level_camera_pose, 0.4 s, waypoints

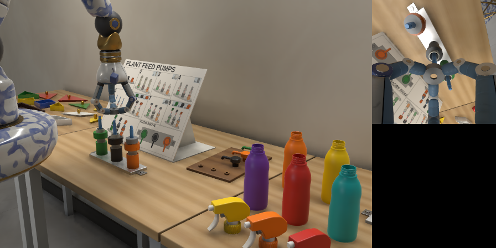R -211 280 1133, 0 100 0, -96 0 27, 28, tips 0 -22 132, 19 11 132, -19 10 132. Base. Camera 435, 0 27 96, 100 1 0
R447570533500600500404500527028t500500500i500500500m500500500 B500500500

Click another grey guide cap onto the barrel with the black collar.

R447579533501600500404501527013t500511493i487489490m517493489
